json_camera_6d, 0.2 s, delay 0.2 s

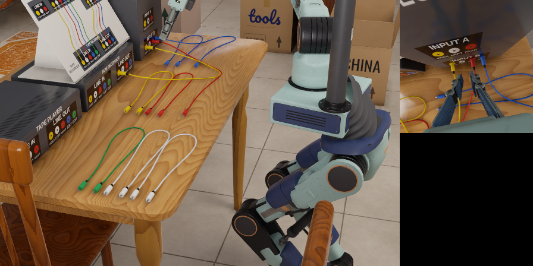R -128 -369 2248, -40 76 52, 24 -46 85, 21. Base. Camera 1571, -1 -88 -47
{"arm": {"position": [-0.128, -0.369, 2.248], "rotation": [-0.886, -0.463, -0.005, 0.237, -0.463, 0.854], "gripper": 0.021}, "base": [0.000, 0.000, 0.000]}

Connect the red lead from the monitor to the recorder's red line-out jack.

{"arm": {"position": [-0.103, -0.322, 2.148], "rotation": [-0.909, -0.336, -0.245, -0.063, -0.470, 0.880], "gripper": 0.021}, "base": [0.000, 0.000, 0.000]}
